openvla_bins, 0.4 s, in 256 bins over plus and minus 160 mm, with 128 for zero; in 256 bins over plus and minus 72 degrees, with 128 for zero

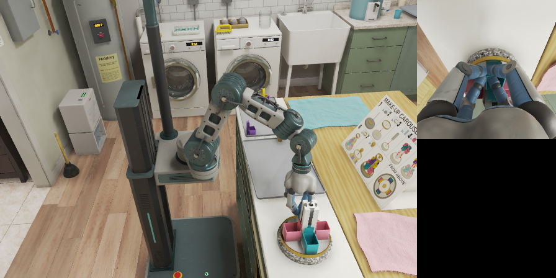R 315 246 1131, 5 91 41, 64 29 -72, 2, tips 0 -9 157, 12 0 157, 0 13 158, -11 0 158. Base. Camera 961, -5 -81 -59

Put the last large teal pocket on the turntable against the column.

130 128 129 128 131 130 8 128 118 133 143 128 136 130 145 137 109 128 138 128 128 128
